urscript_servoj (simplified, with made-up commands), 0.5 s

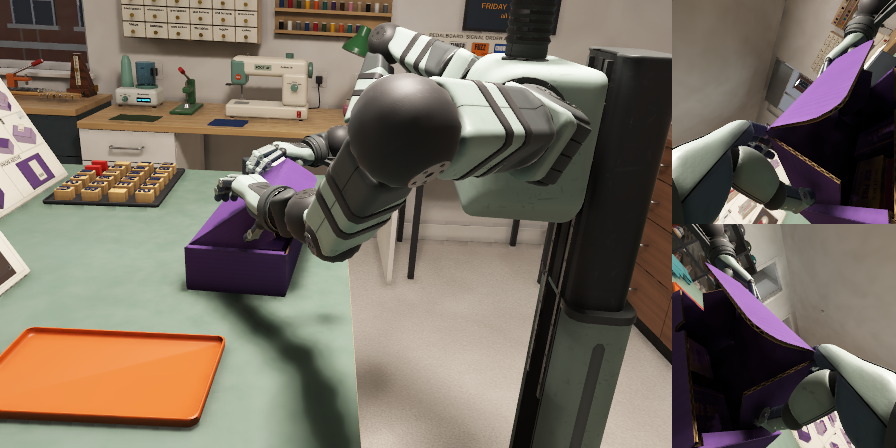R joints 115 49 15 128 -51 14 -108, 472 -102 117, 51 49 -71, 44 56 70, 52, tips 13 7 105, 18 72 106, 3 71 105, -11 72 103. L joints 114 58 25 132 -39 18 -108, 468 104 128, 52 -46 -72, -49 53 -69, 59, tips 12 -3 104, 18 -74 105, 3 -76 105, -11 -76 103. Torso joints 713. Base. Camera 251 923 442, 8 -93 -36, -99 -10 5
right: servoj([2.0135, 0.8514, 0.2627, 2.2302, -0.8883, 0.2493, -1.8816])
right: rq_move(89)
right: set_thumb([0.013, 0.007, 0.105])
right: set_index([0.018, 0.072, 0.106])
right: set_middle([0.003, 0.071, 0.105])
right: set_ring([-0.011, 0.072, 0.103])
left: servoj([1.9877, 1.0058, 0.4323, 2.3033, -0.6847, 0.3166, -1.8916])
left: rq_move(68)
left: set_thumb([0.012, -0.003, 0.104])
left: set_index([0.018, -0.074, 0.105])
left: set_middle([0.003, -0.076, 0.105])
left: set_ring([-0.011, -0.076, 0.103])
set_torso([0.713])
set_base([0.000, 0.000, 0.0000])

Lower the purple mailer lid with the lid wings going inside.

right: servoj([2.0055, 0.8490, 0.2658, 2.2261, -0.8908, 0.2500, -1.8831])
right: rq_move(100)
right: set_thumb([0.013, 0.009, 0.104])
right: set_index([0.017, 0.070, 0.105])
right: set_middle([0.003, 0.072, 0.105])
left: servoj([2.4562, 0.6889, 0.5046, 2.1876, 0.0144, 0.2607, -1.0002])
left: rq_move(0)
left: set_thumb([0.013, 0.011, 0.103])
left: set_index([0.018, -0.089, 0.104])
left: set_middle([0.003, -0.089, 0.105])
left: set_ring([-0.011, -0.090, 0.102])
set_base([0.000, 0.000, 0.0002])
